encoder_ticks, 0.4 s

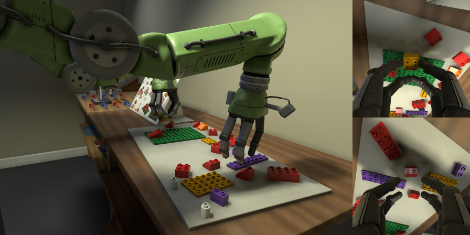R joints 2 -11 74 39 138 133 -77, 504 -179 817, -6 12 -99, -88 -47 0, 43, tips 18 -29 147, 18 29 147, -18 29 146, -18 -29 147. L joints 6 -13 49 80 122 155 -58, 464 207 826, 2 -13 -99, 98 19 -1, 25, tips 18 20 146, 18 -21 146, -18 -5 141, -18 5 141. Torso joints 667. Base. Camera 174 -596 1018, 37 90 -23, 93 -38 0
2066,1918,2889,2490,3621,3559,1170,43,18,-29,147,18,29,147,-18,29,146,-18,-29,147,2120,1902,2601,2963,3436,3816,1388,25,18,20,146,18,-21,146,-18,-5,141,-18,5,141,667,0,0,2048

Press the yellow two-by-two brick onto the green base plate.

2066,1922,2865,2513,3619,3564,1167,42,18,-30,147,18,29,146,-18,29,146,-18,-29,147,2022,2126,2478,2791,3571,3646,1504,10,18,-6,134,18,16,128,-18,13,130,-18,-13,130,671,0,0,2048
